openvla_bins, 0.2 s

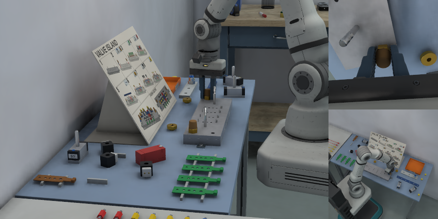R 145 -48 1827, 3 95 31, -93 -9 36, 23. Camera 566, -2 -95 -31

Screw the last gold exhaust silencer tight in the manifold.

128 128 128 130 212 155 1
